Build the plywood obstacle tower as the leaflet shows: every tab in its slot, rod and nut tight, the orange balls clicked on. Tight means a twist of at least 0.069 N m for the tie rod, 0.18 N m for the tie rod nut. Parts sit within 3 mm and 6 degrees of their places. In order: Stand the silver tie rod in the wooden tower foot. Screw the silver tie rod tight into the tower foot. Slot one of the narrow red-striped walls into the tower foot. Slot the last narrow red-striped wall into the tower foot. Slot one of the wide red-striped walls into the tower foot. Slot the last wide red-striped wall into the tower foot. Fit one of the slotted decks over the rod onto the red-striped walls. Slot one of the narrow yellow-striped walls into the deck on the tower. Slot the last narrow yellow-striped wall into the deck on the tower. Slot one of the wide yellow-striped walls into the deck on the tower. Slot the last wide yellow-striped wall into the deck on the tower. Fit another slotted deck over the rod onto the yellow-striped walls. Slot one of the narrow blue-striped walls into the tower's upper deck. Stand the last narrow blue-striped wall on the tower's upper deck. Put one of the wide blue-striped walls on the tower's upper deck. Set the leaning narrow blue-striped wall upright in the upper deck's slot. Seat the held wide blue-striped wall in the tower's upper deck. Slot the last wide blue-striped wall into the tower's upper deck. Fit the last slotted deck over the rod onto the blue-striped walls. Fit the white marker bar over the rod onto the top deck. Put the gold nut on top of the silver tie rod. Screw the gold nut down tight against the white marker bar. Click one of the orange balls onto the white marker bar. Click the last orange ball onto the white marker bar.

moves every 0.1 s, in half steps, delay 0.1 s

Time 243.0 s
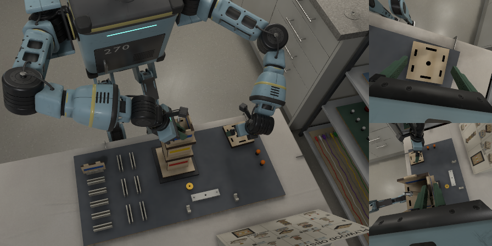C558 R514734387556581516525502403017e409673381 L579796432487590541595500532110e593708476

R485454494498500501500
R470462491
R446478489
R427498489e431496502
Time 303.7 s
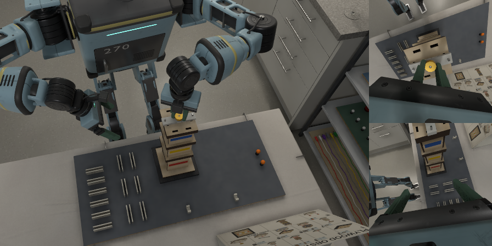C558 R459726392555582515525501403110e353679395 L511723399500600502597501474025e570675446

L498500501500452500510
L496500501500406500500
L498500501500390500500e497482503
L500500500499390498500
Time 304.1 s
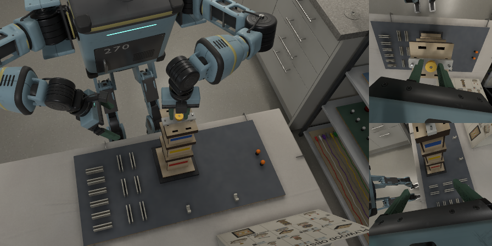C558 R458726392555582515525501403110e353679395 L511723399499600502598500518035e570674447

L500500500499388498500
L500500500500390500500e497480505
L500500500500390500500
L500500500499390498500
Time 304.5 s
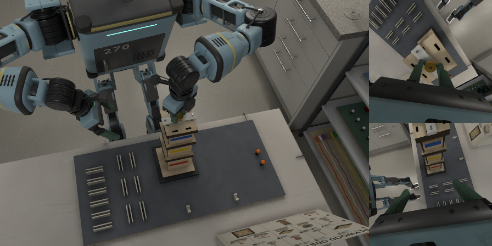C558 R459727392555582515525501403110e353679395 L511724399499600502552499585035e569670448

L500500500499390498500e496476506
L502498499499388498500
L502498499499390498500
L500502500500390500500e493480504
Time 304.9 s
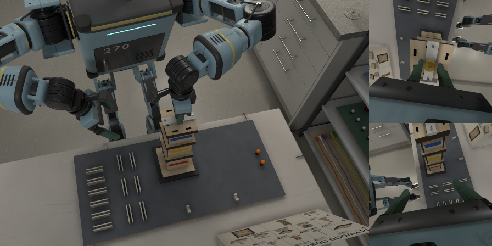C558 R458726392555582515525501403110e353679395 L511723399500600502472498596035e568665449

L499500498498390501500
L500498500499390498500e489474506
L501498502499390498500
L500500500499390498500e487472506
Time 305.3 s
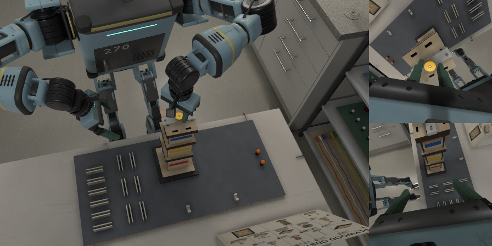C558 R459726392555582515525501403110e353679395 L511723399500600502410499544035e566660450

L500500500499390498500
L500500500499388498500
L502500499500390500500e486472509
L502498499499390498500
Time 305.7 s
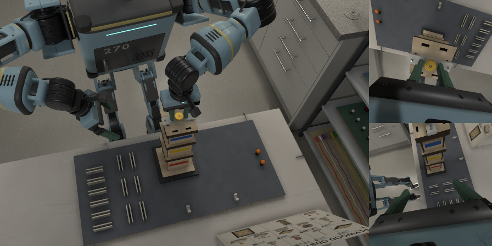C558 R459726392555582515525501403110e353679395 L511724399500600502407501463035e563654451

L500500500499390498500
L498500501499390498500
L500500500499390498500e476466510
L500500500497390499500
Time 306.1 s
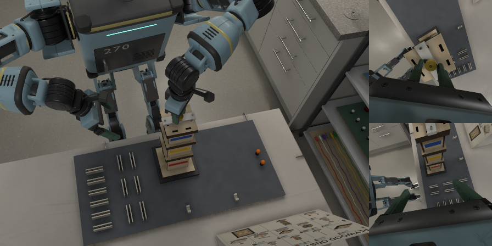C558 R459726392555582515525501403110e353679395 L511724399500600503465503406035e559648453

L500498500497388499500
L500500500500392500500
L502498499500406500500
L502500499499420498500e469474508
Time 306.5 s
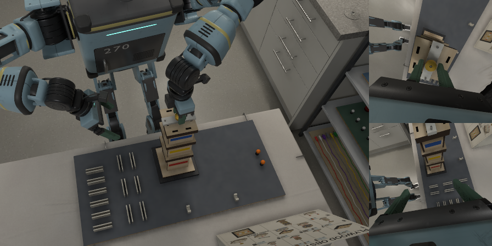C558 R458726392555582515525501403110e353679395 L511723399499600502544502410035e554641455

L500500500499438498465e449460513
L498500501500500500500
L498498501501568502500e530522494
L498498501501604504500e564554485
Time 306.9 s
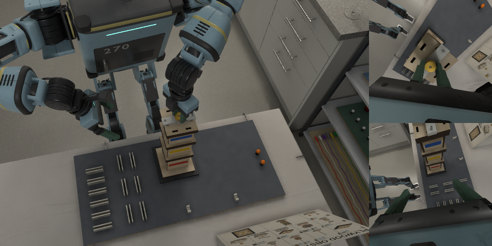C558 R458726392555582515525501403110e353679395 L511724399500600502561502421027e547635457

L498498501501612502500
L498498501501612502500
L498498501503612501500
L498500501503612501500
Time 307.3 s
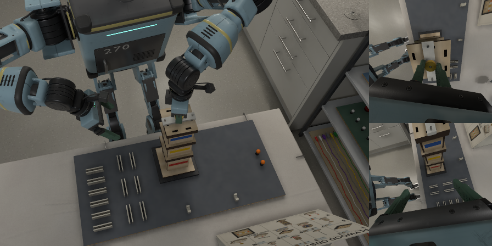C558 R459726392555582515525501403110e353679395 L511724399500600502482502402025e557645454

L498500501501610502500
L499500503501610502500
L498500501503612501500
L498500501503612501500
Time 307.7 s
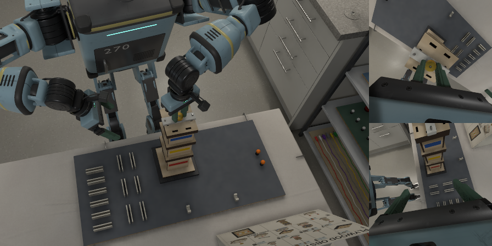C558 R459726392555582515525501403110e353679395 L511724399501600501416501447025e562652452

L499500503503612501500e515526495
L498500501503610501500
L498500501503610503500
L498500501503610503500
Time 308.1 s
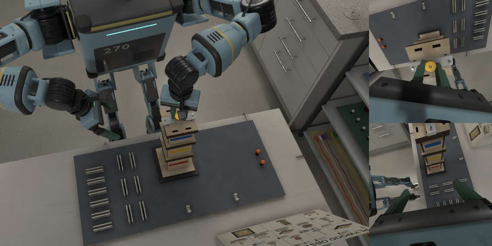C558 R459726392555582515525501403110e353679395 L511724399501600502404501527025e565658450

L498500501501610502500e512522498
L498500501501612504500
L498500501501608504500
L498500501501584502500
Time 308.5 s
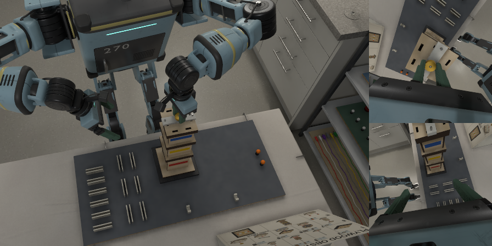C558 R459726392555582515525501403110e353679395 L511724399500600501455499589025e567664449

L500500500499460498500
hold
hold
hold
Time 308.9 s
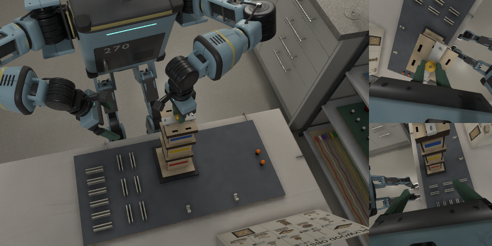C558 R458726392555582515525501403110e353679395 L511724399501600501448499586025e568665448

hold
L500500500500512500500e499494503
L500500500500524500500
L500500500500530500500
